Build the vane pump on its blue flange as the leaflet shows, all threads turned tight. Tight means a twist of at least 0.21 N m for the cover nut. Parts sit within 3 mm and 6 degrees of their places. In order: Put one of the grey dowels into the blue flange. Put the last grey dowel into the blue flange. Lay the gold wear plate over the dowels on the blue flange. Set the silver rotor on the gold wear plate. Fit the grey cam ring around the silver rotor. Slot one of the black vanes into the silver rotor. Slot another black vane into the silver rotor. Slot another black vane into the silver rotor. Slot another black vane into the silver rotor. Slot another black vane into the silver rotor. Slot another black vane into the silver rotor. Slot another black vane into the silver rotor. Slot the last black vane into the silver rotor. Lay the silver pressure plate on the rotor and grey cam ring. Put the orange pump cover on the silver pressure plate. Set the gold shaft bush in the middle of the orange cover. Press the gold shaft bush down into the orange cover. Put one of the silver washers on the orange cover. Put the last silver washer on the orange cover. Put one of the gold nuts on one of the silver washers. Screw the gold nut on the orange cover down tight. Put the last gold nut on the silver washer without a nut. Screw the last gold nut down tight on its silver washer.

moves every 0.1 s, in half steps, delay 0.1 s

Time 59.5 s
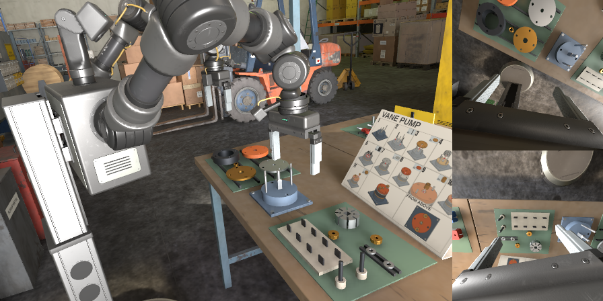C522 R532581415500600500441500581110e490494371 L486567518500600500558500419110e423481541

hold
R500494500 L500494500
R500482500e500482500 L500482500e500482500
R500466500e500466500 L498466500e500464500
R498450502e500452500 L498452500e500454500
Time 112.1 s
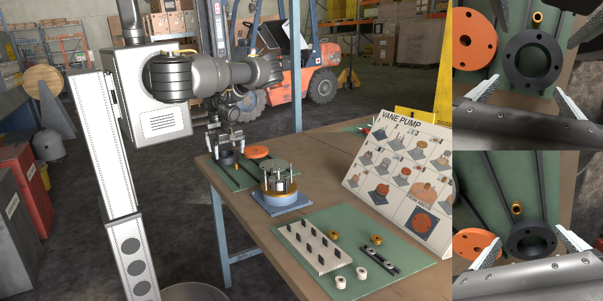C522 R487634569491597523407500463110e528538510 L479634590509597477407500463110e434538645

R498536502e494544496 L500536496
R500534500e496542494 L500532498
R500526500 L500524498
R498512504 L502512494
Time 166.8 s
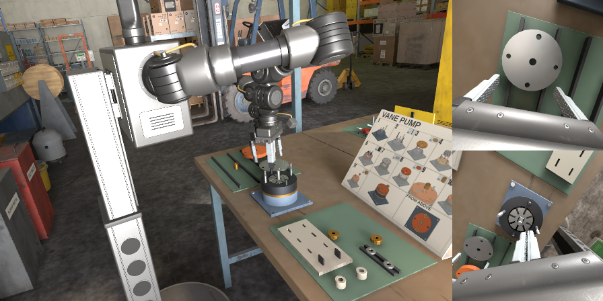C522 R526609488500600500455500411003e558514445 L530639560509597477407500463110e482539608

R500536502502496500500
R500536496
R500524498
hold
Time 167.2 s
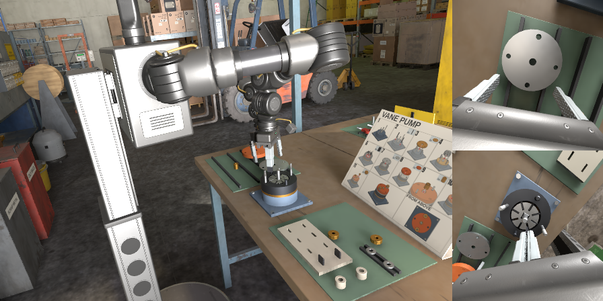C522 R525616491500600500460500408003e559521448 L530639560509597477407500463110e482539608

hold
hold
hold
R502506500
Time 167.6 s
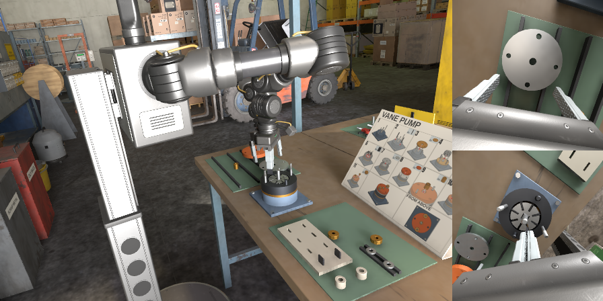C522 R525617491500600500460500408003e559522448 L530639560509597477407500463110e482539608

R502512500
R500516502
R500514500
R500512500
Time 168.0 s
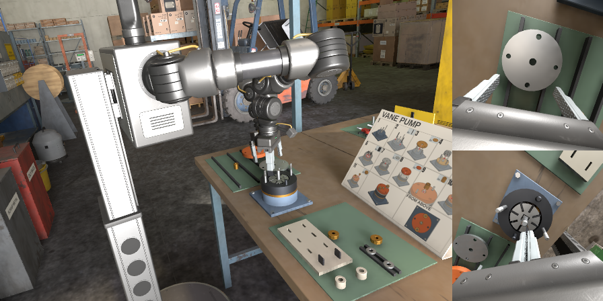C522 R525619491500600500460500408003e559524448 L530639560509597477407500463110e482539608

R500512500
hold
hold
hold
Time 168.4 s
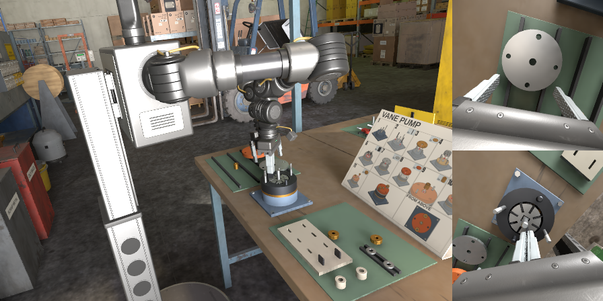C522 R525621491500600500460500408003e559526449 L530639560509597477407500463110e482539608

R500508500
R500518498
R500524498
R500524500
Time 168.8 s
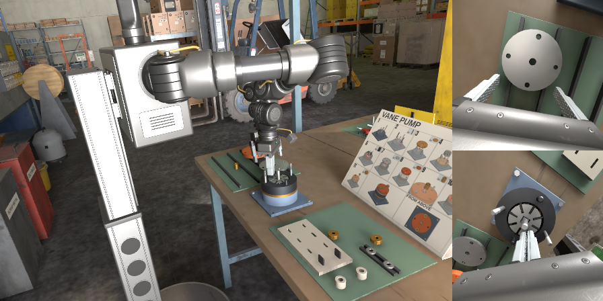C522 R526624491500600500460500408003e559528449 L530639560509597477407500463110e482539608

hold
R498506500500500500511
hold
hold
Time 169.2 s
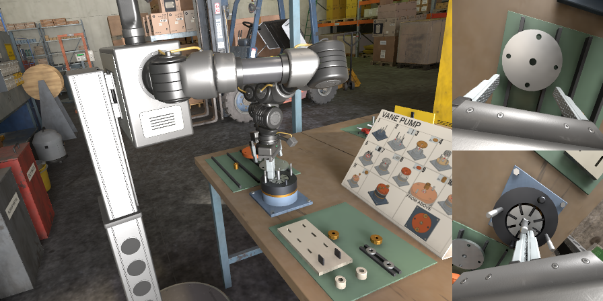C522 R525626491500600500460500408003e559530449 L530639560509597477407500463110e482539608

hold
hold
hold
R500484502
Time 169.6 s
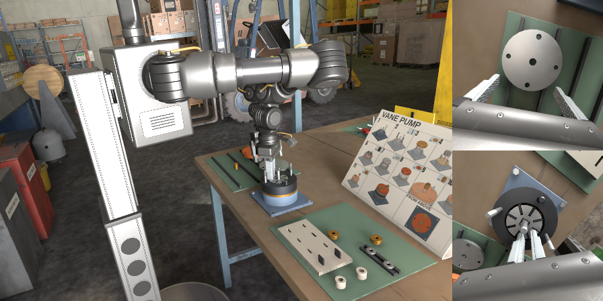C522 R525626491500600500460500408014e559530449 L530639560509597477407500463110e482539608

R500464502
R500436500e500438496
R500422498
R502434492500506500500
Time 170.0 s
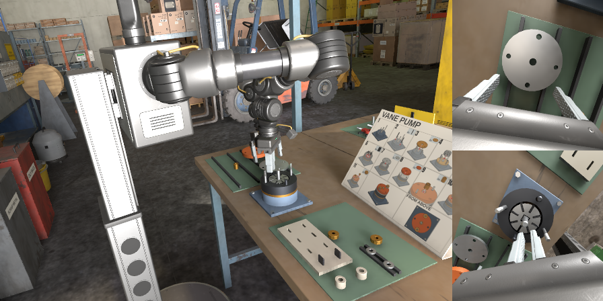C522 R526617491500600500460500408014e559524448 L530639560509597477407500463110e482539608

R507462480500512500500
R518490449500522500500
R531508417500528500504
R538520397500530500500
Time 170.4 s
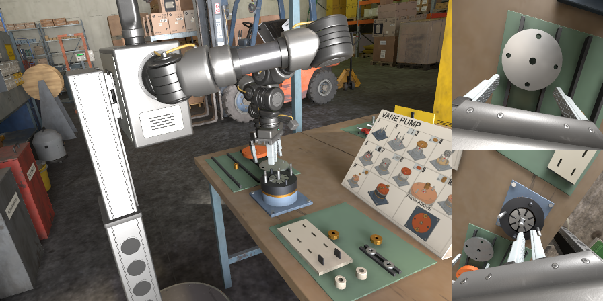C522 R529611482500600500448500415016e559517436 L530639560509597477407500463110e482539609

R540524394500526500500
R538526393500524500500e471522369
R538526397500522500500e463516374
R538528399500522500500
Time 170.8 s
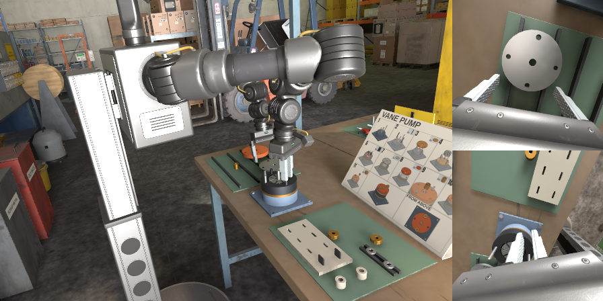C522 R536616463500600500435501424018e556521415 L530639560509597477407500463110e482539609

R540530396498522500500
R540532396498522500500
R538530397500522500500
R538532399500522500500
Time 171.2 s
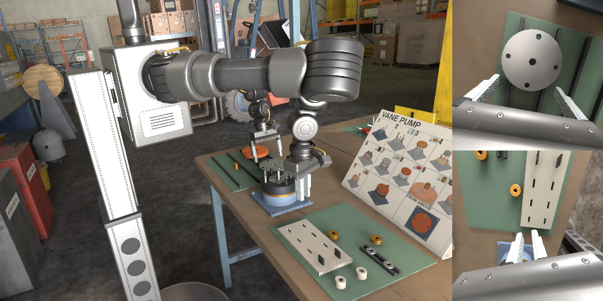C522 R544622442500600500424500435018e545525391 L530639560509597477407500463110e482539608

R538534399500522498500
R538536399498524498500
R538536401500526498500
R536538407500528500500
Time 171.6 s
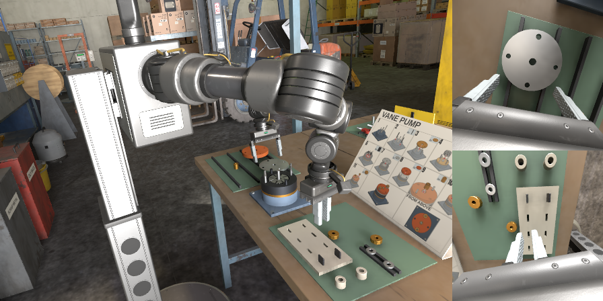C522 R553630419500600500413500450018e530529372 L530639560509597477407500463110e482539608

R529538421500528500500
R518532451498522500500
R509522480500512498500
R502510498500504498500
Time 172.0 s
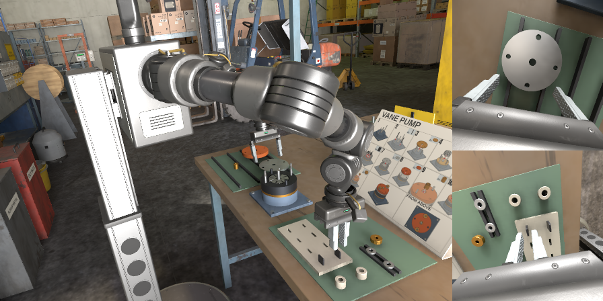C522 R557636408499600500407500463018e526531369 L530639560509597477407500463110e482539608

hold
hold
R500500500
hold
R500504502
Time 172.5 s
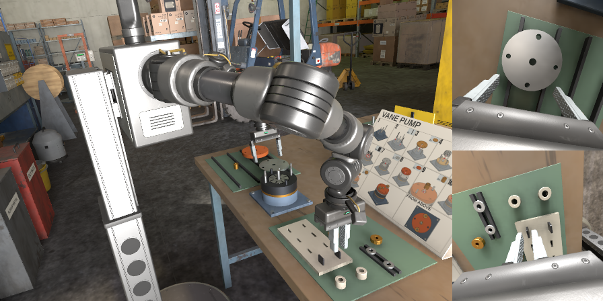C522 R557637408500600500407500464018e526531369 L530639560509597477407500463110e482539608

R498508504500498500500
R498512502500496500500
R498514502
R498512500
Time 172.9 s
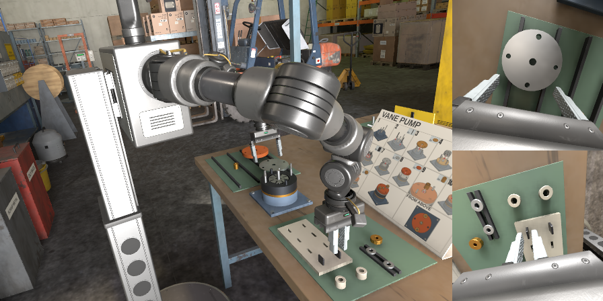C522 R557639408500600500407500462018e527532370 L530639560509597477407500463110e482539608

hold
hold
hold
R500500500500500500482
hold
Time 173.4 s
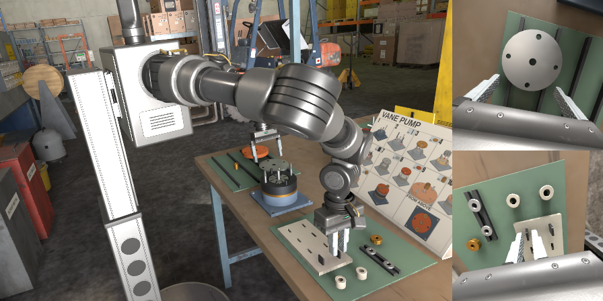C522 R557640408500600500407500462018e527532370 L530639560509597477407500463110e482539608

hold
hold
hold
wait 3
R500486502
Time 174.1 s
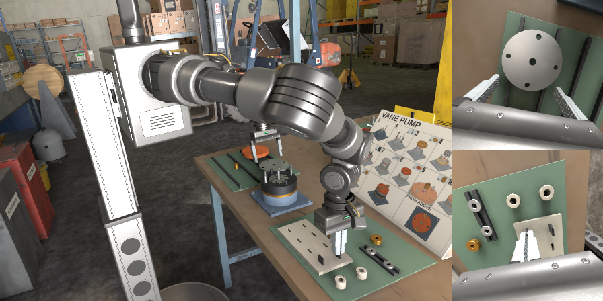C522 R557640408500600500407500462003e527532370 L530639560509597477407500463110e482539608

R500472504500502500500
R495464514500508500500
R491466528500516500500
R484462557500522500500
